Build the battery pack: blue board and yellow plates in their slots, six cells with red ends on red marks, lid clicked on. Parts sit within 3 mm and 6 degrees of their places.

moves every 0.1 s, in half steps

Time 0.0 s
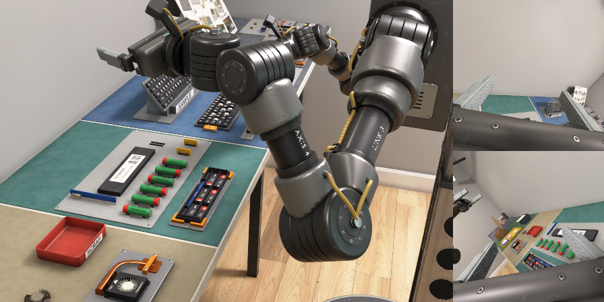C529 R504627585422507438445539574110e595662662 L453578484433507574571473566110e529622411

L500500500500500500460
R501500503 L499502502500500500460
R502500505 L498508504498500499460
R504500515 L493526510495498496460
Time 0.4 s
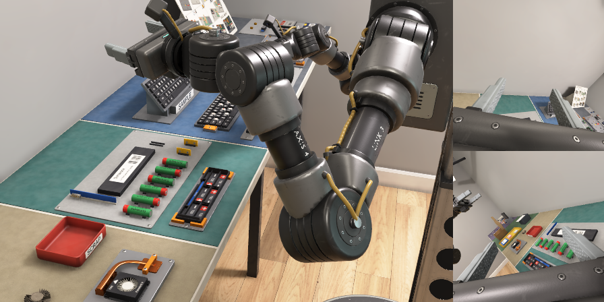C529 R504627585422507438445539574110e595661662 L453578484433507574570473566076e529622412

R510500526 L486552518491496492460
R513500536 L476582529487494485460
R515500541 L467610540482494481471
R516498544 L461630550478492475500
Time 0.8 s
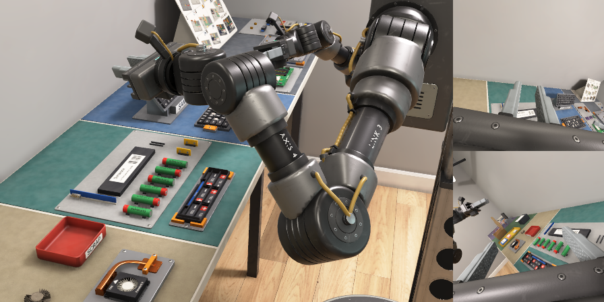C529 R506627593422507438445539574110e600658668 L448597491432522570565473571024e529623412

R518500545 L455642552474490474500e464494517
R516500544 L454644554473488473500e448500530
R516500544 L456644555473488473500e435512550
R514500543 L456636555473488471500e426518564
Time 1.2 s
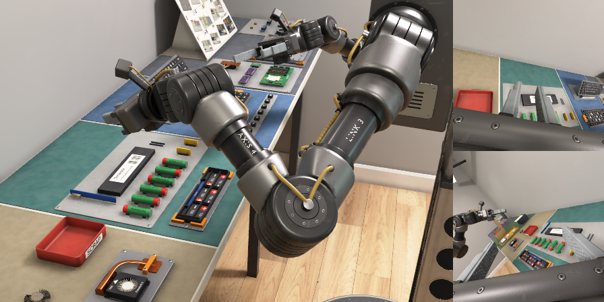C529 R509627600422507438445539574110e608654675 L440621500433544560556475579024e519623418

R514500539 L456630555473490471500e421526581
R512500533 L455622557473490471500e418512582
R508500526 L455618557473490473500e421496581
R505500518 L457610553471488472500e420482583
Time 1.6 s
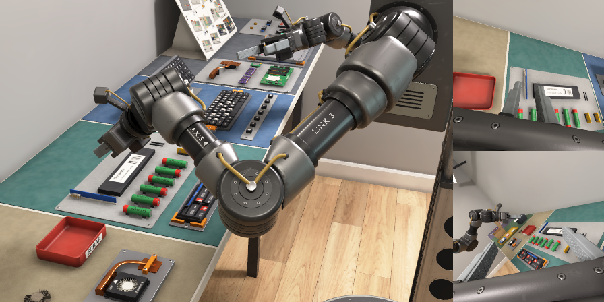C529 R512627608422507438445539574110e614649679 L430650513442568544545482588024e504626434

R503500508 L460604552473488473500e422476588
R503500503 L460596552473490473500e425472596
L461588549474490474500e433476604
L465576546475490476500e441472605
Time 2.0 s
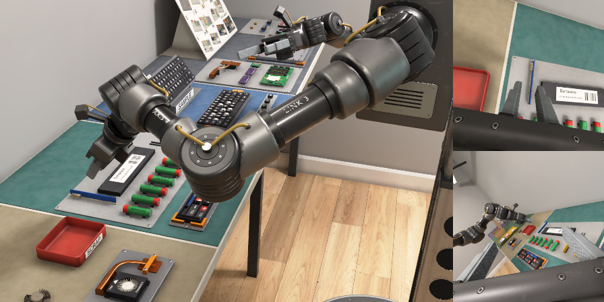C529 R512627609422507438445539574110e616649680 L423667522452583528537490592024e490622452

L468566543479490478500e450476605
L471550536482492481500
L479540528487494485500
L484528521490496489500
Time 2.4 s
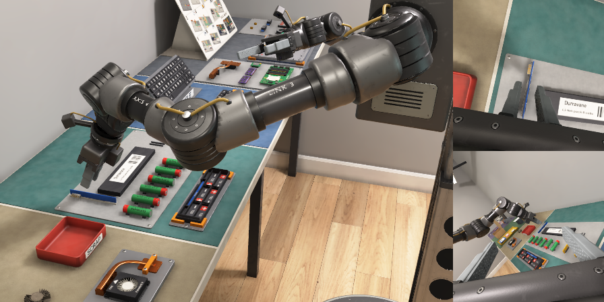C529 R512627609422507438445539574110e616649680 L417679529463592514530498595024e482618471

L491520516492496492500
L493510510495498496500
hold
L499502502
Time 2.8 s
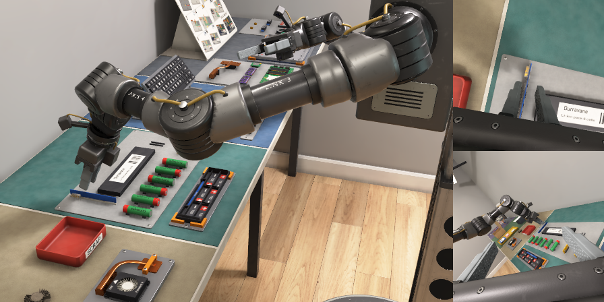C529 R512627609422507438445539574110e616649680 L416681531466593511529500596024e480616478

hold
hold
hold
R500500500 L498506499
L499514497
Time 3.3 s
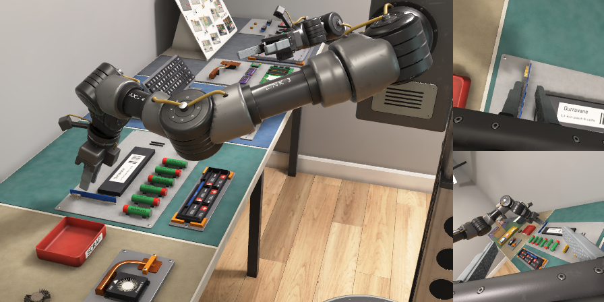C529 R512627609422507438445539574110e616649680 L416681531466593511529500596024e480617479

L500520496498498499500
L499520497
L500514500
L500508500500500500476
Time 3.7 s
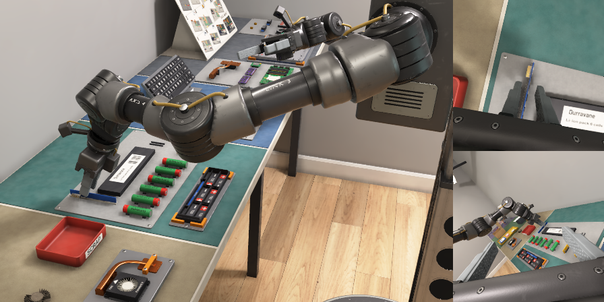C529 R512627609422507438445539574110e616649680 L415685531466594510528501596024e481618479

hold
hold
hold
hold
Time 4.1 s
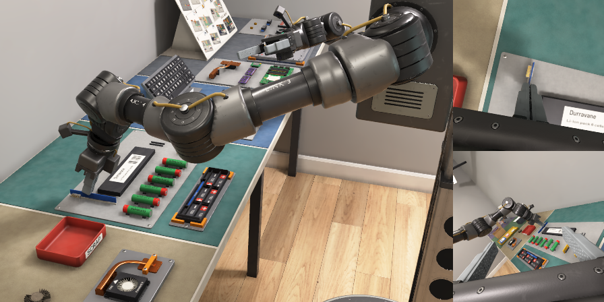C529 R512627608422507438445539574110e616649680 L415685531466594510528500596001e481618479

L500492500
L500480500
L502466501
L503462499502502501500
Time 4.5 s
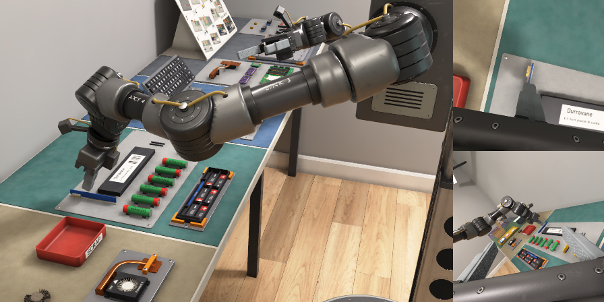C529 R512627608422507438445539574110e616649680 L416683531466594510528501596000e480617479

L503474499
L503492499
hold
L500500500500500500524
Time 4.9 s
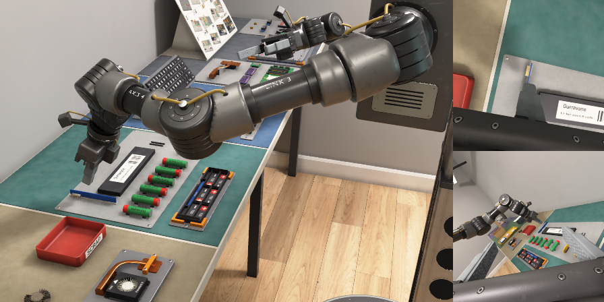C529 R512627608422507438445539574110e616649680 L416679531466593511529500596000e480615478

hold
hold
hold
hold
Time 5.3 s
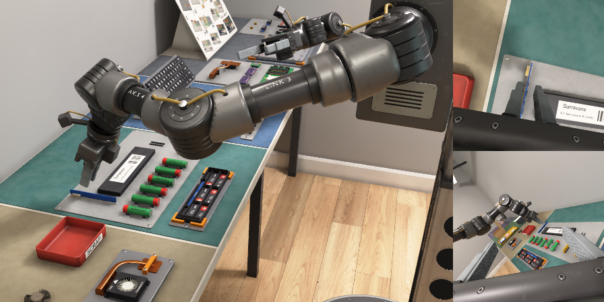C529 R512627608422507438445539574110e616649680 L416679530466593511529500596024e480615478

hold
hold
L500510500
L497520501
L499530502
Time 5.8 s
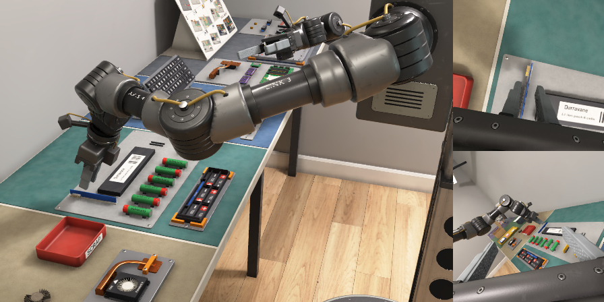C529 R512627609422507438445539574110e616649680 L416680530466593511529500596024e480616478

L499532502500498500500
L500526500
L500516500500500500476
L500506500500500500500
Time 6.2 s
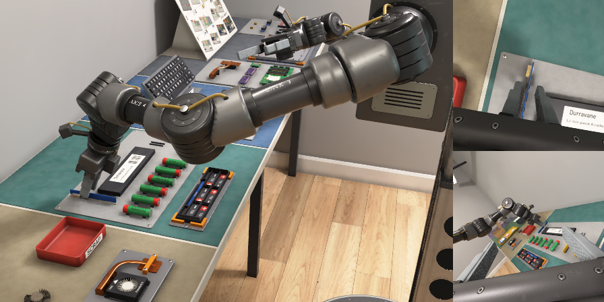C529 R512627609422507438445539574110e616649680 L416686531466593510529500596024e481618479

L500502500
hold
hold
hold
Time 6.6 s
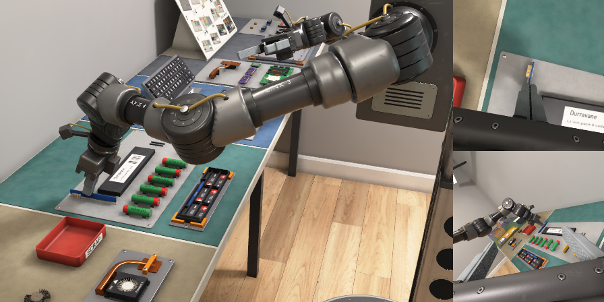C529 R512627609422507438445539574110e616649680 L416686531466593510529500596001e481619479

hold
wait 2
L500492500
L500482500
L500470500
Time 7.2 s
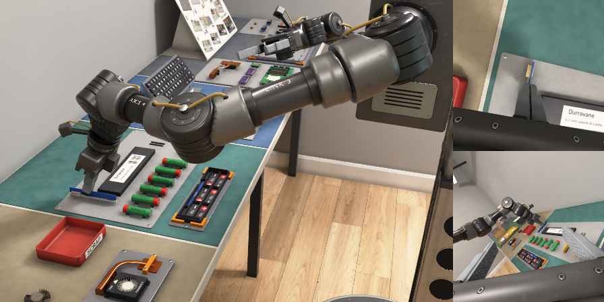C529 R512627608422507438445539574110e616649680 L416684531466593510529500596001e481618479

L504462500500502500500
L513466501500510500500
L527476503500520500500
L550490506500536500500e502486455
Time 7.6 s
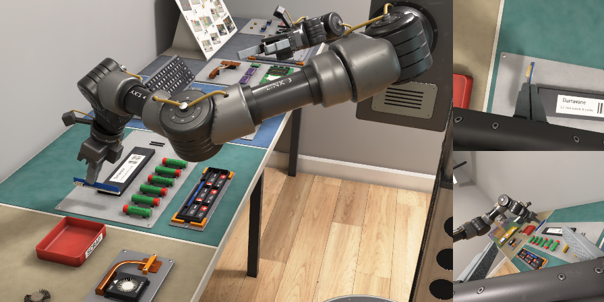C529 R512627609422507438445539574110e616649680 L419678531467593513537500593001e480616476

L572496510500552500500e504476436
L594500510500566500500e507474429
L608500512501576498500e511474430
L614500515501580498500e512482442
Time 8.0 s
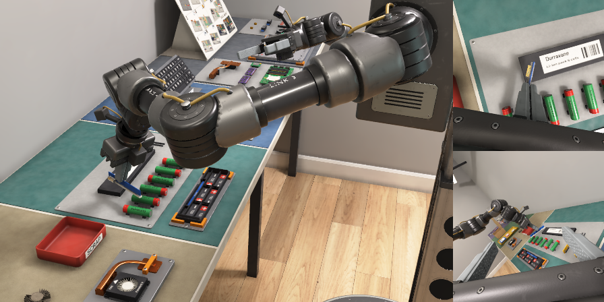C529 R512627608422507438445539574110e616649680 L438678533476593526574501567001e482611463

L615500515501582498500e512488453
L615502515501582498500
L614500515501582498500
L612500514500580500500
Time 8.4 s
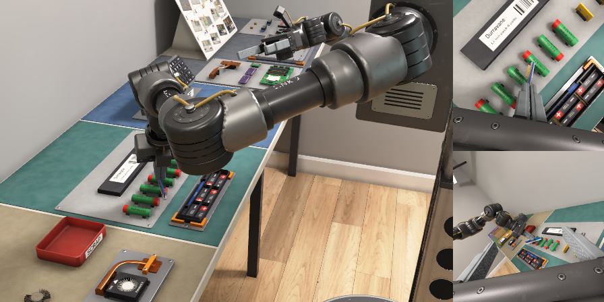C529 R512627608422507438445539574110e616649680 L460678536493593535598500517001e484610455

L604500513500574500500
L587504512499562497500e494484504
L570506511499552497500e492484509
L547508507501536498500e494492508
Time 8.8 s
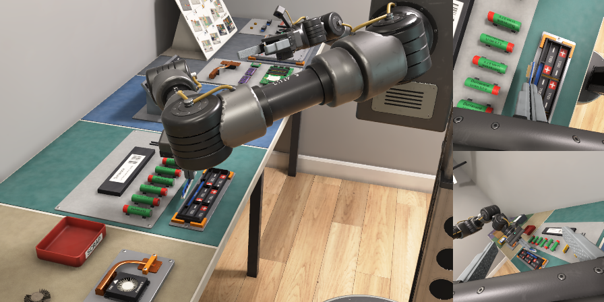C529 R512627608422507438445539574110e616649680 L475679538507594535598500480001e483608455

L531510505501522498500
L514506502500510500500
L506504501500504500500
L500504500
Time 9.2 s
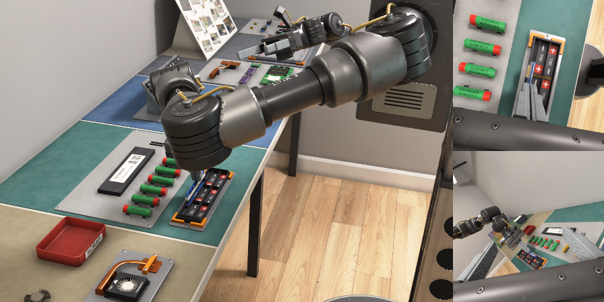C529 R512627608422507438445539574110e615649680 L479680539511593534595500470001e483609456

hold
L500502500
hold
hold
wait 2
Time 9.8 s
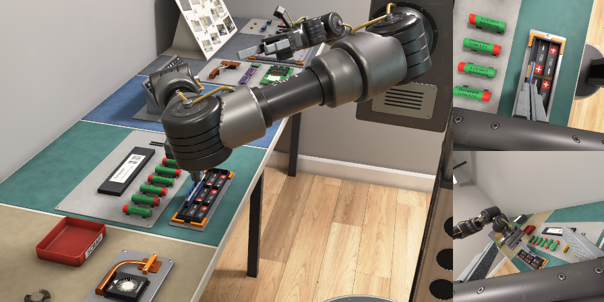C529 R512627609422507438445539574110e615649680 L479681539511593534596500470001e483609456

L502506501
L502510501
L502510501
L502508501
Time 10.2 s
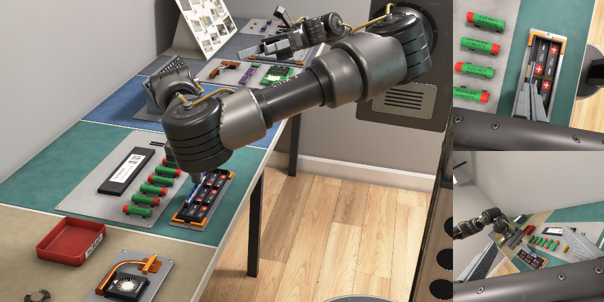C529 R512627608422507438445539574110e615649680 L479682539511593534596500470001e483610456

L500506500
L498506499
L497506501
L500508500
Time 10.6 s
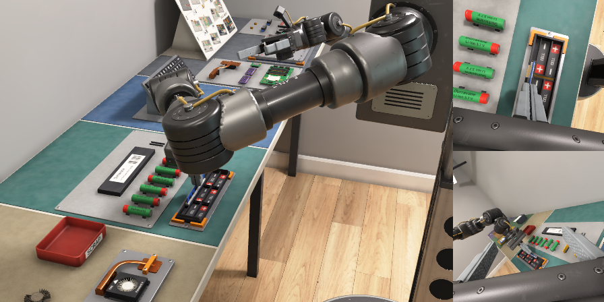C529 R512627608422507438445539574110e615649680 L479684539511593534596500470001e483611456

L502506501
L503506499
L500504500
L500504500
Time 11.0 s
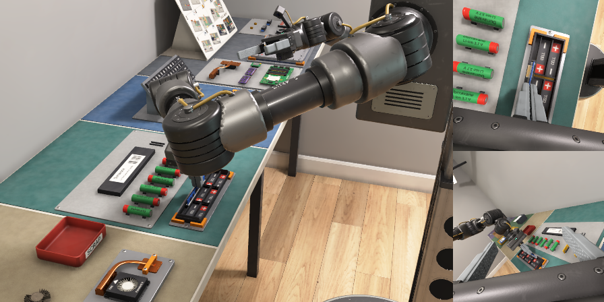C529 R512627608422507438445539574110e615649680 L479685539511593534596500470001e484611456

hold
hold
L500500500
hold
hold
L500500500500500500513
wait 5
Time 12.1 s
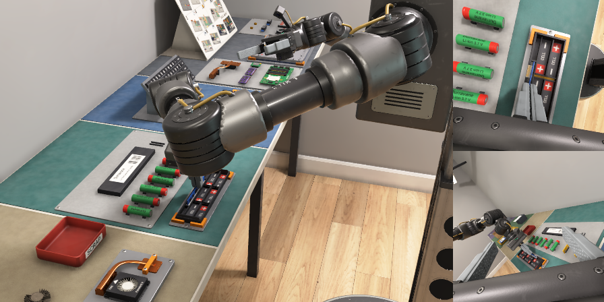C529 R512627608422507438445539574110e615649680 L479685539511593534596500470003e484611457

hold
hold
L500496500
L500490500
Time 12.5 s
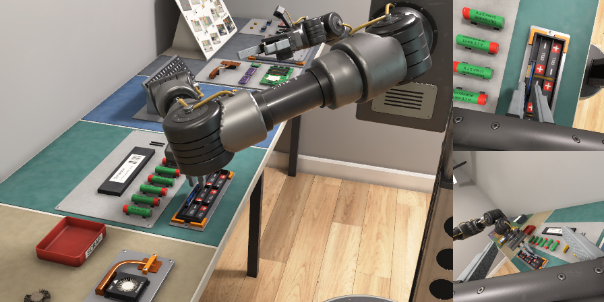C529 R512627608422507438445539574110e615649680 L479685539511593534596500470013e484611457

L500482500500498500500
L498474504500494500500
L496472514500486500508
L493480532500472500500
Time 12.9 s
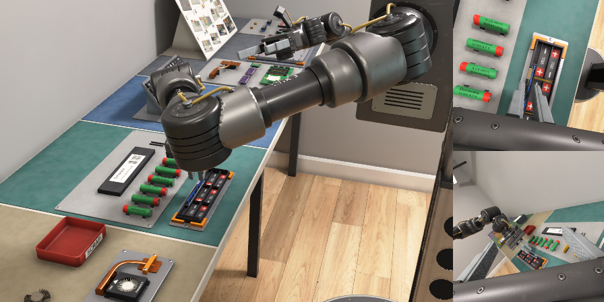C529 R512627608422507438445539574110e615649680 L479680541508593535597500477020e483609457

L488490552500454500500
L483496569497436501500
L479498583497422501500e476496585
L479500587500418500500e474480600
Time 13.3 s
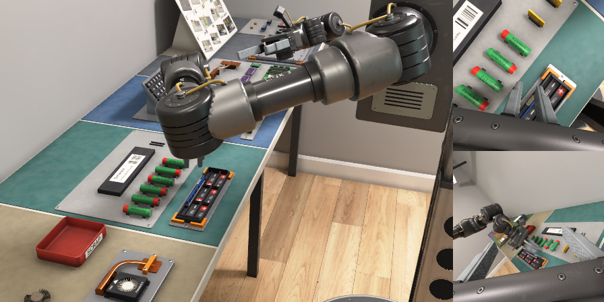C529 R512627608422507438445539574110e616649680 L475679555492594534598500522021e480610469

L479498589500416500500e474466615
L479498587498416499500e478454635
L478498586498416499500e488444648
L478500584500418500500e502440651
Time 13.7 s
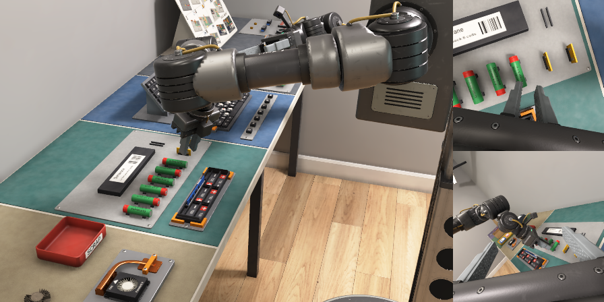C529 R512627608422507438445539574110e616649680 L471679572476594524570500572021e476602494

L482502577500424500500e514444643
L483506564500436500500e523464623
L487512551500450500500e527484599
L490518533500466500500e521494566
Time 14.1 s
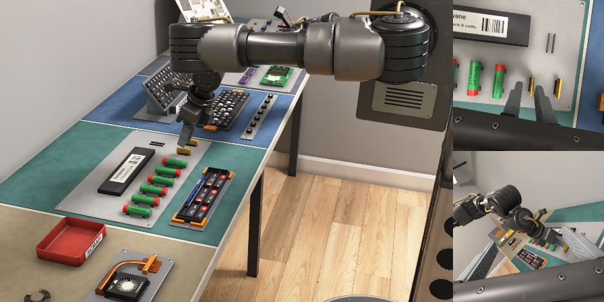C529 R512627609422507438445539574110e616649680 L468681585469594512535500594021e479594519

L496518520500480500500e515496541
L497512507e507502518
L499506502500498500500
hold
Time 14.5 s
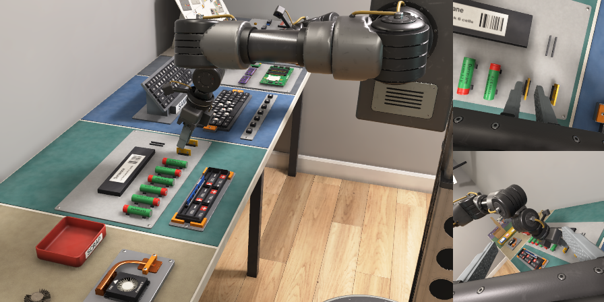C529 R512627609422507438445539574110e616649680 L467683586468594510530500596021e481594525

L503504499
hold
hold
hold
L500504500
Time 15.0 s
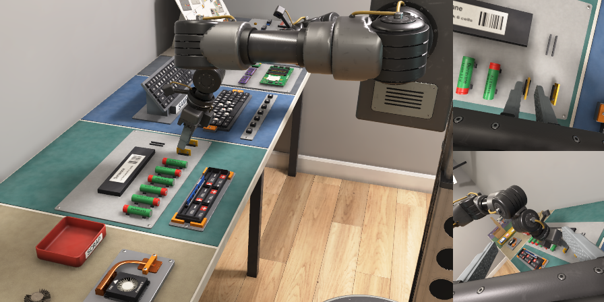C529 R512627609422507438445539574110e616649680 L468684586468594510530500595021e481594525

L498510499
L498516499
L500516500
L501512498
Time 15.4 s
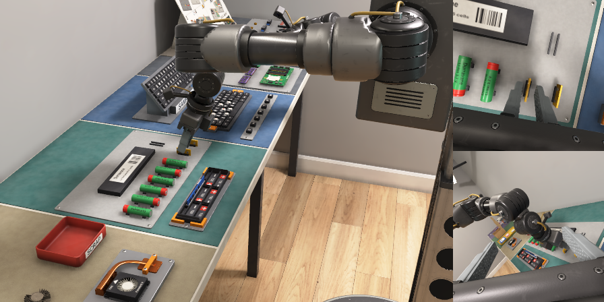C529 R512627609422507438445539574110e616649680 L467686586468594510530500595021e482596525

L501506498500498500478
hold
hold
L500500500
